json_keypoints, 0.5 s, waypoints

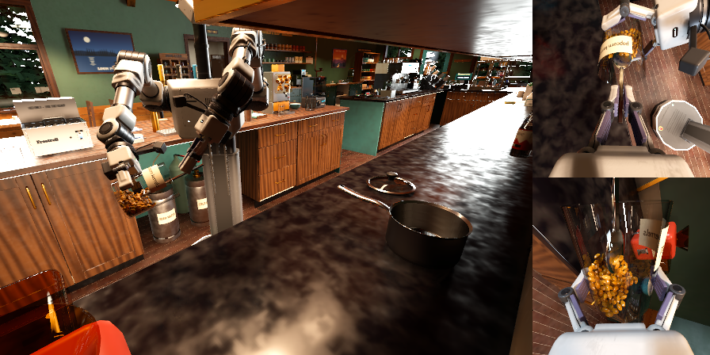R 818 25 176, 70 52 -50, 55 6 83, 88. L 749 126 230, 31 -55 -78, -87 -50 1, 7. Camera 1312 348 434, -92 -5 -39, -5 100 -2
{"right": {"points": [734.2, -36.8, 235.2, 787.9, 22.1, 130.4, 847.5, 28.7, 220.7]}, "left": {"points": [712.7, 192.0, 323.1, 737.8, 119.4, 230.0, 761.0, 132.8, 229.7]}}

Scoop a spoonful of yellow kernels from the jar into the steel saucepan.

{"right": {"points": [734.1, -36.8, 235.6, 790.7, 22.4, 135.1, 844.5, 28.4, 216.7]}, "left": {"points": [730.3, 159.1, 357.7, 748.1, 107.9, 250.2, 765.4, 118.0, 250.1]}}
